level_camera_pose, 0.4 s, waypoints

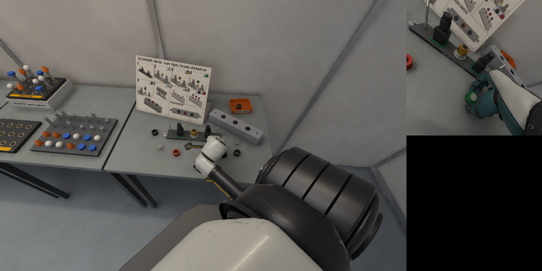R 37 704 432, 1 100 1, 10 -1 100, 28, tips 15 22 125, 24 66 125, 6 66 126, -10 40 66, -21 39 59. Base. Head -41 53. Camera 1539, 0 80 60, 100 0 0
R509676358501600501510499600028t500500500i500500500m500500500r500500500l500500500 B500500500 E500500

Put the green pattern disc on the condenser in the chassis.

R509674358501600501510499600011t501519496i498491498m500491496r500500495l501501495
